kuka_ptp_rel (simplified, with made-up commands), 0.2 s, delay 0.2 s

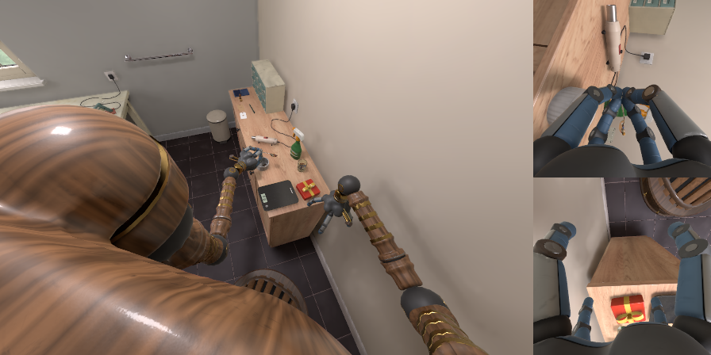R joints 35 34 -83 96 34 -99 -38, 586 -42 87, 0 0 -100, 0 100 0, 195, tips 0 -110 179, 109 0 179, 0 109 179, -109 0 179. L joints 79 4 -49 82 -105 30 -28, 747 500 111, 97 1 -25, 15 76 63, 4, tips 0 11 178, 11 0 178, 0 -12 178, -11 0 178. Torso joints 535. Camera 97 39 968, 48 30 -82, 52 -85 0

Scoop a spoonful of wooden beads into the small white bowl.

L: PTP_REL {A1 0.33, A2 1.39, A3 1.10, A4 -2.96, A5 4.15, A6 1.29, A7 -4.12}
L: GRIP(0.0)
